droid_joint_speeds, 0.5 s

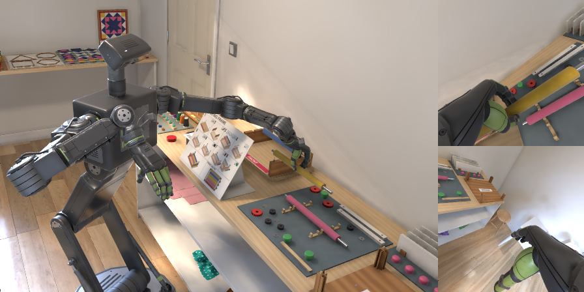R joints 96 69 -62 130 -101 98 -119, 402 -270 1170, 0 0 -100, 100 -8 0, 96, tips 15 -12 123, 21 106 124, 4 106 125, -13 107 122, -28 104 102. L joints 77 45 -72 70 42 -90 82, 618 415 999, 0 0 -100, -50 -87 0, 23, tips 15 -27 124, 24 -65 126, 6 -65 125, -10 -43 56, -22 -42 51. Torso joints 461. Base. Camera 1092 -1149 1857, -43 79 -44, 86 50 6

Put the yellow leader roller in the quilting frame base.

[-0.01, 0.01, 0.00, -0.02, -0.01, -0.01, -0.02, 0.00, 0.000, 0.000, 0.000, 0.000, 0.000, 0.000, 0.000, 0.000, 0.000, 0.000, 0.000, 0.000, 0.000, 0.000, 0.000, 0.00, -0.02, 0.00, -0.02, 0.00, 0.00, 0.00, 0.92, 0.000, 0.000, 0.000, 0.000, 0.000, 0.000, 0.000, 0.000, 0.000, 0.000, 0.000, 0.000, 0.000, 0.000, 0.000, 0.000, -0.177, 0.219, -0.008]
